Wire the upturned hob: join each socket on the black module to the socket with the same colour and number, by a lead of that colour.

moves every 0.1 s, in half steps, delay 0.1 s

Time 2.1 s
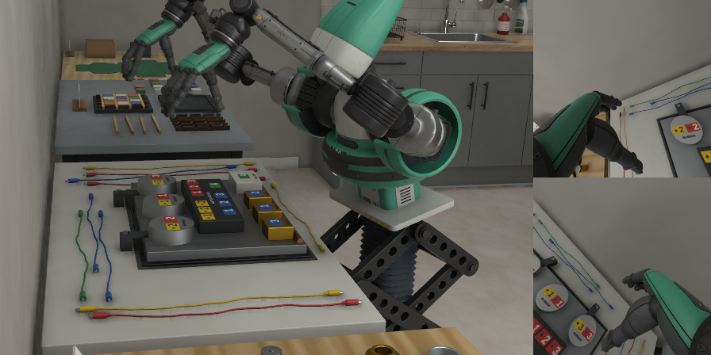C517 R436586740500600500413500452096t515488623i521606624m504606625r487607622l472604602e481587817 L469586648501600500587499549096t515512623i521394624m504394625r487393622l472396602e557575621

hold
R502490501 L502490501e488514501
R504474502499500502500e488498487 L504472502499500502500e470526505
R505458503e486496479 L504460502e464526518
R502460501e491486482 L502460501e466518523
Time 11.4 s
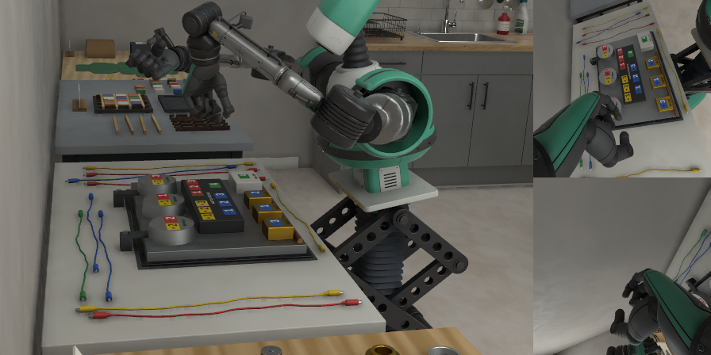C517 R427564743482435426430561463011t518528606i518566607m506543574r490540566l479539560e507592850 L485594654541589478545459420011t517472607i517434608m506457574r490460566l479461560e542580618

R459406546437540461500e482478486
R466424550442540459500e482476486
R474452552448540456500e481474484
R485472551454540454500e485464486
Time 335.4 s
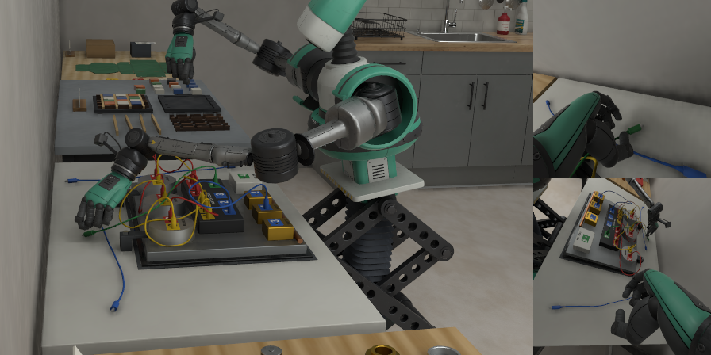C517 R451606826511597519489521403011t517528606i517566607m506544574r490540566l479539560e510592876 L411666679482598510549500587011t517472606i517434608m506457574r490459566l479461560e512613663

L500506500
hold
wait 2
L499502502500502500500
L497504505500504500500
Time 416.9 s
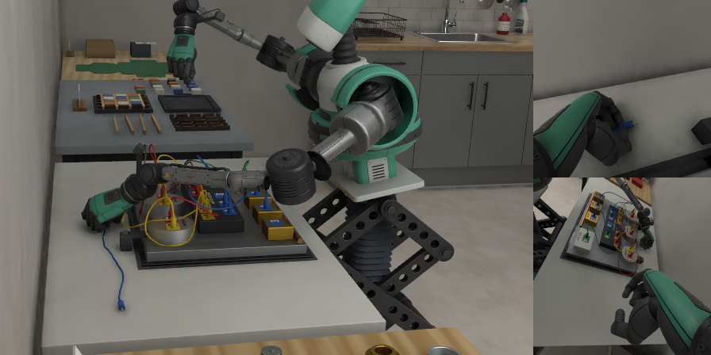C517 R452606827511598519489521403011t517528606i517566608m507543574r490540566l478539559e512588877 L411673706483585550595500531002t518466607i519443608m507456574r490460566l479461560e520622657

Lt500495497i500505497m500500497l501500497
Lt500497499i500504499m500500497r500500497l501500497
Lm500500497r500500497
Lm500500497l500500498
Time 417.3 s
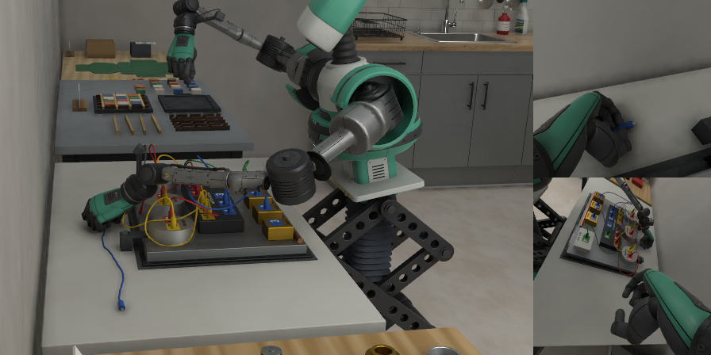C517 R452606827511598519489521403011t517528606i517566608m507543574r490540566l478539559e512588877 L411673706483585550595500531001t518466606i519444608m507456571r491460562l479461556e520622657

Lm500500497r500500497l500500498
L500494500t500495498i501506497m500500497l500500498
L501482498m500500497r499499497l500499498
L499458497498500499500m500500497l500499498
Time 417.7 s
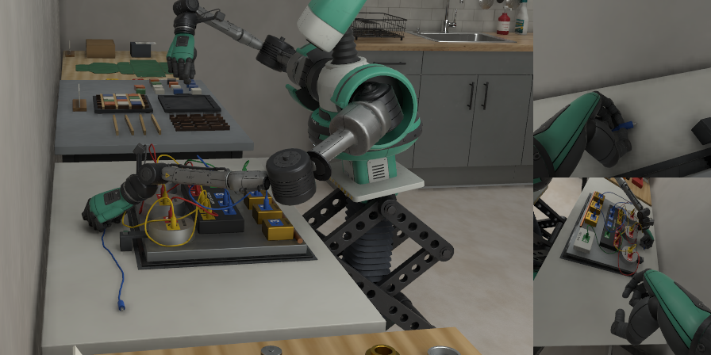C517 R452606826511598519489521403011t517528606i517566608m507543574r490540566l478539559e512589877 L411672706483585550595500531001t518466606i519444608m507456567r491460559l479461553e521621656

L498436495t501497498i501503498m500500497
L501412489496500498500m500499498r500498499l500499499
L503394481494504499500
L508388466490512497500i501504498e501444476
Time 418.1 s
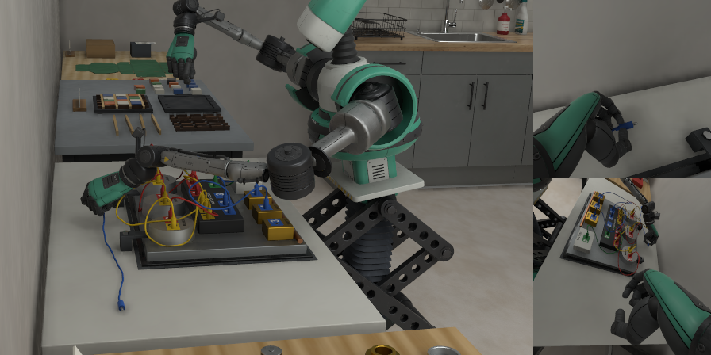C517 R451606827511598519489521403011t517528606i517566608m507543574r490540566l478539559e512588877 L411657704484586548595500531001t518466606i519444608m507456564r490459557l478459552e520615653

L518392446487524495500t500496498i501505497l500499500
L526398430481532497500t500495498i501506497r500499499
L532406420477538497500t500494497i501507496
L538412416474542498500i501508496m500500499l500500499
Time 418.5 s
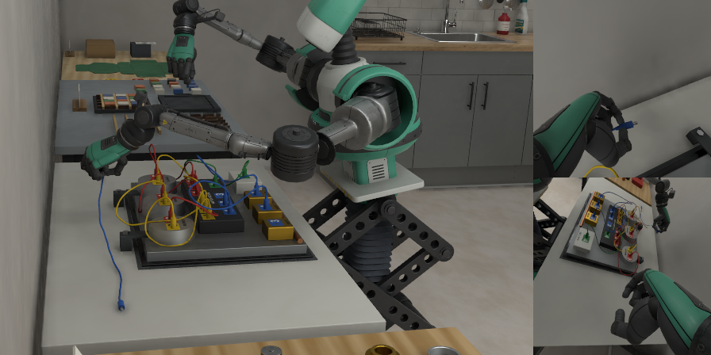C517 R451606826511598519489520403011t517528606i517566608m507543574r490540566l478539559e512589877 L415635692494591540599501513001t518465606i519444608m507455563r490457557l478458552e523604648

L541416415475544501500t501492496
L550424415472548502500
L563436415469554504500
L580450422466558510500e549474466
